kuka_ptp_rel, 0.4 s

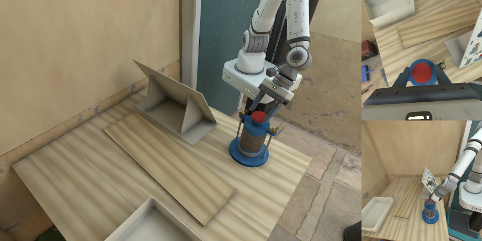R joints -58 19 117 -51 38 -79, 420 377 224, 55 -3 -84, -6 -100 -1, 63. Torso joints 574. Base. Camera 1022 757 778, -41 -62 -67, -84 55 0

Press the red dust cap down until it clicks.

PTP_REL {A1 0.04, A2 -0.34, A3 -0.24, A4 0.58, A5 0.38, A6 -0.81}
GRIP(27.9)
